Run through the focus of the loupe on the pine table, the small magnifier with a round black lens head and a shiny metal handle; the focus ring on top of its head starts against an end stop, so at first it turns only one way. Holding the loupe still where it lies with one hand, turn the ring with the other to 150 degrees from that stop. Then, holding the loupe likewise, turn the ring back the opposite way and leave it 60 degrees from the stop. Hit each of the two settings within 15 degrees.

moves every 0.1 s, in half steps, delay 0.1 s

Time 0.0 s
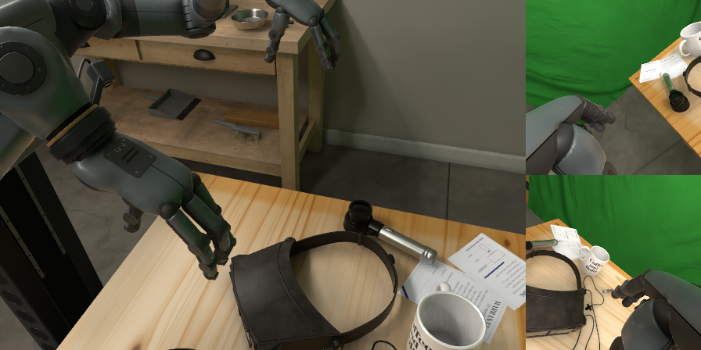C539 R467588335499600499594500465096t517487622i529606624m506607625r482607621e380589302 L509586442500600500406500535096t517513622i529394623m506393625r482393621e450588518

hold
Lm500502500
Lm500519499r501511502
Lm500544486r504542495
Li500501500m500556464r505564468
Lm500544457r504554450
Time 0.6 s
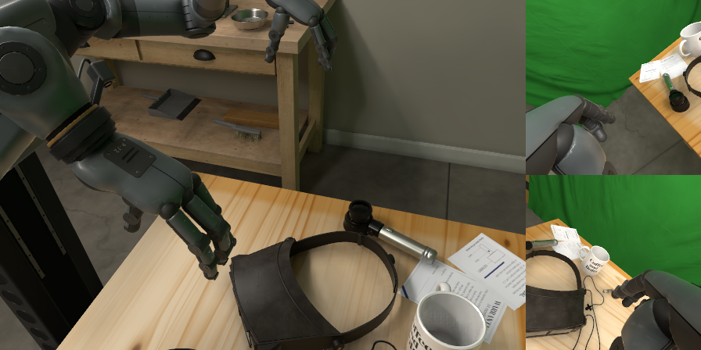C539 R467588335499600499594500465096t517487622i529606624m506607625r482607621e380589302 L509586442500600500406500535081t517513622i529394624m506436611r486434616e450588518

Lm500520467r501527455
hold
Lm500502493r500501492
Lm500501496r500499495
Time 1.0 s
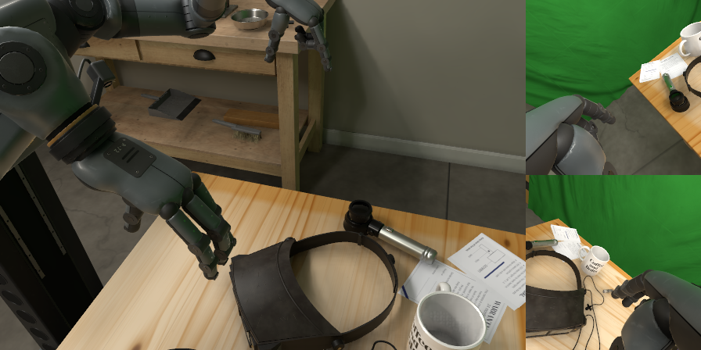C539 R467588335499600499594500465096t517487622i529606624m506607625r482607621e380589302 L509586442500600500406500535071t517513622i529395624m506456578r487461571e450588518

Lm500500497
Rr501490501 Lr500499497
Rr504458495
Rr505436468
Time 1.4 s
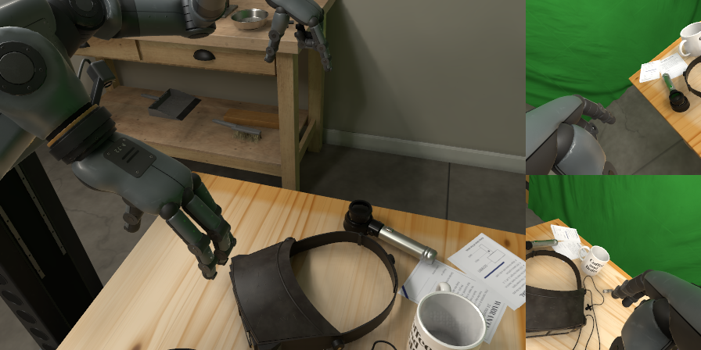C539 R467588335499600499594500465096t517487622i529606624m506607625r483593622e380589302 L509586442500600500406500535071t517513622i529395624m506456575r487460567e450588518

Rr504447448
Rr501474453
Rr500496474
Rr500500492
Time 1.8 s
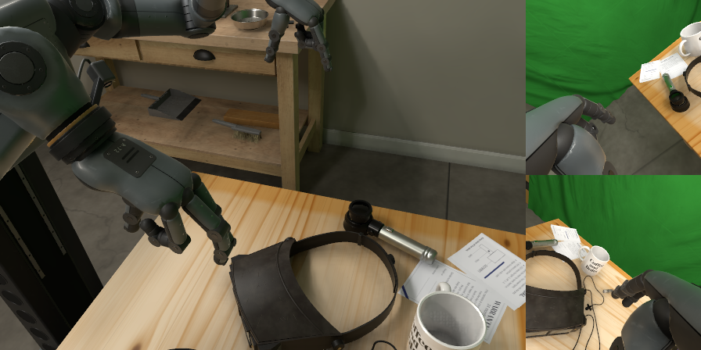C539 R467588335499600499594500465096t517487622i529606624m506607625r487540570e380589302 L509586442500600500406500535071t517513622i529395624m506456575r487460567e450588518

Rr500500497 Li500501501
R507502507500502500500t500506502i499494501m500494500 L501504494497496499500t500494502i499511502
R519506519500504500500t500511502i499489501m500488500 L504514488492490498500t500489502i499516502
R537510531500506500500t500512502i499489501m500488500 L508524478487484494500t500488502
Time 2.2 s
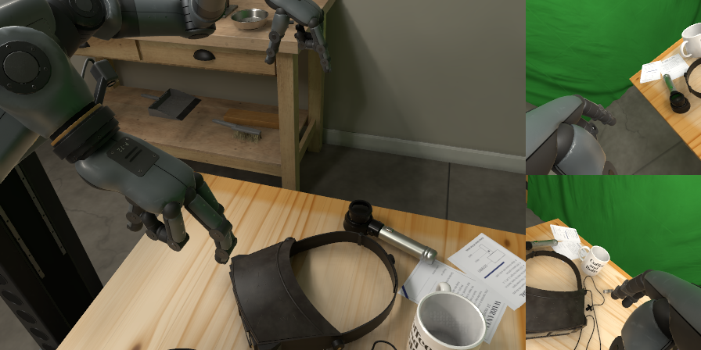C539 R468588336499600499593501464096t517489623i529602624m506604625r487540567e381589302 L509587441500600498406501533066t517511623i528401625m506456575r487460567e450589518

R549514542500506500500t500511500i499488500m500488500 L512532471484478494500t500489500i500503499
R555516548500508500500t500510500i499488500m500488500 L513538465480474494500t500497499i500501499
R553518549502510499500t500509500i499490500m500489500 L513536465478474492500t500498500
R553518549501510497500t500504500i500496500m500495500 L510536465478474492500t500498500i500504500
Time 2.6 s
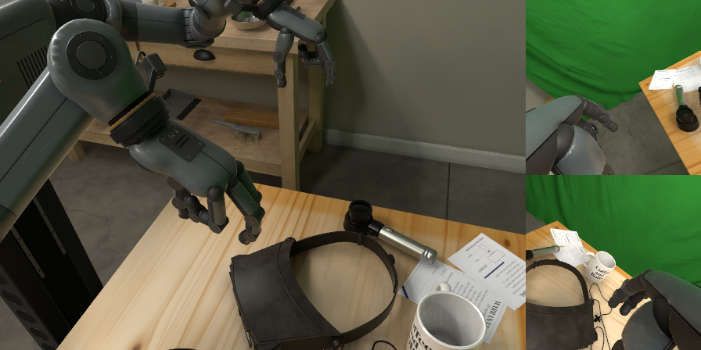C539 R481592347499600500591501458064t517505624i527585625m506586625r487540567e396589309 L512595433507598483401509513050t517499623i528410625m506456575r487460567e448596515

R553516549499508498500t500503500i500498500m500497500 L510536465478474492500i500501500
R553516549500508500500t500503500 L510536465480474491500
R553516549502508499500 L512538464481474493500
R553518549502508499500t500501500i500498500m500498500 L512540464480474494500
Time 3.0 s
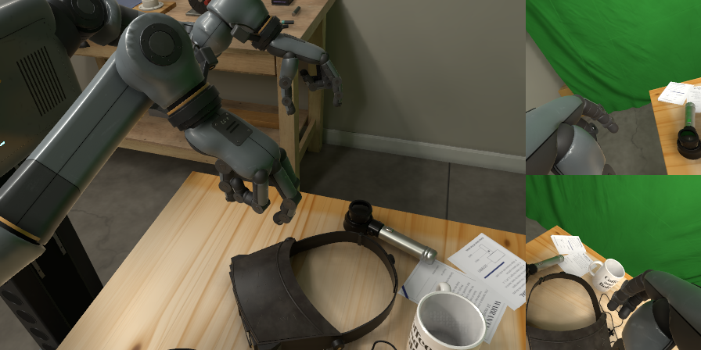C539 R491596356499600499588501453058t517509624i527584625m506584625r487540567e405588315 L514602425516595472401514494047t517497624i527411625m506456575r487460567e448602511

R554518546501510497500t500509499i500494499m500494499r500500498 L510538465478474492500
R553516549499510498500t500501500i500499500m500499500r500500499 L510538465478474492500
R553516549500508500500t500508499i500497500m500497499r500500498 L510538465480474491500
R553516549502508499500t500497500i500503500m500503500r500500501 L509540466480474491500
